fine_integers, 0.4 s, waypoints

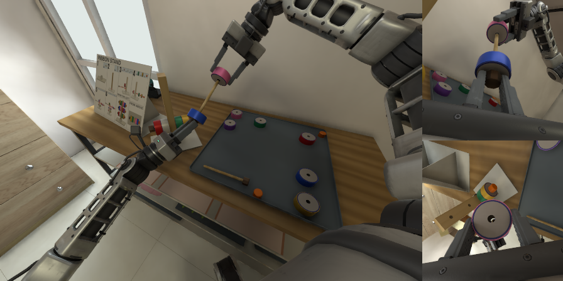R 532 -246 275, 26 49 -83, -43 -71 -55, 56. L 471 -116 160, 26 -90 35, -91 -11 39, 22. Base. Head -23 42. Camera 117 -33 414, 69 -29 -67, -39 -92 0
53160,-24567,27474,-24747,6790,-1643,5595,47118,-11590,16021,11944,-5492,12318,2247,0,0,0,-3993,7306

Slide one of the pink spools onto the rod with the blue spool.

51024,-20310,23757,-24820,6782,-1711,4597,47117,-11589,16032,11935,-5490,12326,0,-11,-1,3,-3996,7306
